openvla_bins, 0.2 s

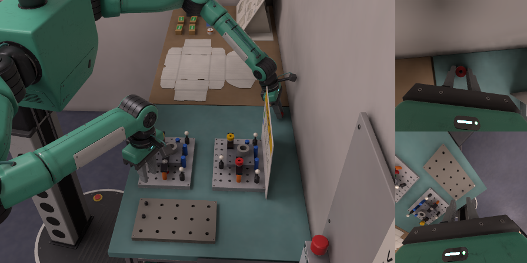R -132 113 1060, 3 75 66, -56 56 -61, 26. L 331 -75 1596, 38 77 51, -33 63 -71, 27. Camera 1886, -3 -75 -66

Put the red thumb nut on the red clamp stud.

128 128 128 128 128 128 60 128 128 128 128 128 128 0
